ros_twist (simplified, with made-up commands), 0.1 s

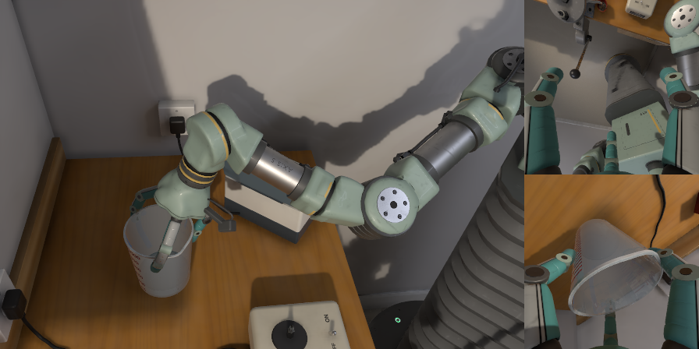R 591 -578 145, 34 -24 -91, 84 -35 41, 107, tips 0 -63 147, 55 28 146, -54 28 146. L 383 -25 503, 0 0 -100, 0 -100 0, 142, tips 0 82 147, 71 -41 147, -71 -41 147. Camera 909 -167 786, -61 -40 -69, -61 79 7

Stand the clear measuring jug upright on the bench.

right_twist: {linear: {x: 0.001, y: -0.002, z: -0.055}, angular: {x: 0.00, y: 0.00, z: 0.00}}
right_gripper: {position: 0.092}
right_thumb: {thumb_x: 0.000, thumb_y: 0.000, thumb_z: 0.000}
right_index: {index_x: 0.000, index_y: 0.000, index_z: 0.000}
right_middle: {middle_x: 0.000, middle_y: 0.000, middle_z: 0.000}
left_twist: {linear: {x: 0.000, y: 0.000, z: 0.000}, angular: {x: 0.00, y: 0.00, z: 0.00}}
left_gripper: {position: 0.142}
left_thumb: {thumb_x: 0.000, thumb_y: 0.000, thumb_z: 0.000}
left_index: {index_x: 0.000, index_y: 0.000, index_z: 0.000}
left_middle: {middle_x: 0.000, middle_y: 0.000, middle_z: 0.000}
